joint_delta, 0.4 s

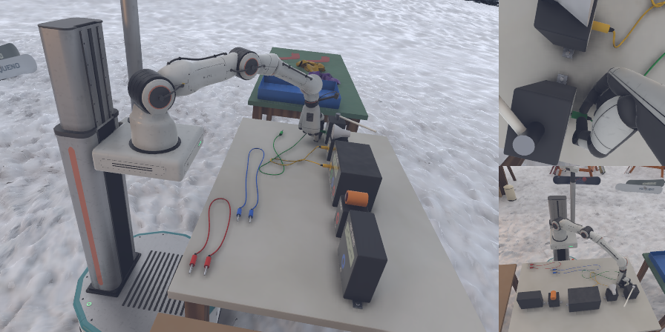R joints -45 74 39 -17 58 143, 689 613 40, 40 69 -61, -15 -60 -78, 0, tips 23 52 154, 26 80 156, 9 64 89, -14 61 80, -31 59 73. Torso joints 542. Base. Camera 459 -956 716, -6 86 -51, 99 12 8

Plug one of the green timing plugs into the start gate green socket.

R510544415491549472500t507530482i507471480m500500501r500501499l500500500 B500500500
